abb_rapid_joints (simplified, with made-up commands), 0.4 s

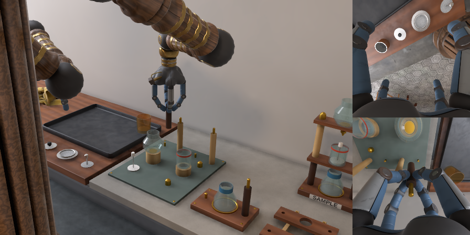R joints 28 60 -87 72 60 -83 16, 766 -127 970, 1 0 -100, 87 49 1, 17, tips 0 -18 178, 17 0 178, 1 19 178, -19 0 178. L joints -54 43 94 112 -44 -103 36, 560 332 995, 0 0 -100, 0 -100 0, 195, tips 0 110 179, 110 0 179, 0 -110 179, -110 0 179. Torso joints 565. Base. Camera -626 -664 1592, 86 31 -41, 35 -94 2
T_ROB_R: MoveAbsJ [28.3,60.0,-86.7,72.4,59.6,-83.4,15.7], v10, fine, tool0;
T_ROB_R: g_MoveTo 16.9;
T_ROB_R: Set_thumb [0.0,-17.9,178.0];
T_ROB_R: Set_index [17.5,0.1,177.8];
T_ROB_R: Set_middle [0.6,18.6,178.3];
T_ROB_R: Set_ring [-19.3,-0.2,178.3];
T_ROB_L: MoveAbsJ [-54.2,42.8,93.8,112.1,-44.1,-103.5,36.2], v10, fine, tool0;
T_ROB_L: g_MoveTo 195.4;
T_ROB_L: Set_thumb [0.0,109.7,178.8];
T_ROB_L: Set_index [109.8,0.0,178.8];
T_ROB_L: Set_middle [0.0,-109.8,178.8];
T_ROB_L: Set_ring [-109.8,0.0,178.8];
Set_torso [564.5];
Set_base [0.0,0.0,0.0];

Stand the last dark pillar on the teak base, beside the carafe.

T_ROB_R: MoveAbsJ [44.1,58.2,-92.1,90.8,58.0,-88.4,18.5], v300, fine, tool0;
T_ROB_R: g_MoveTo 2.2;
T_ROB_R: Set_thumb [0.0,4.9,163.2];
T_ROB_R: Set_index [-14.3,0.1,155.0];
T_ROB_R: Set_middle [-0.5,-16.1,153.6];
T_ROB_R: Set_ring [13.5,-0.2,154.5];
T_ROB_L: MoveAbsJ [-54.2,42.8,93.7,112.2,-44.2,-103.5,36.2], v10, fine, tool0;
Set_torso [563.5];
Set_base [-0.1,0.0,0.0];
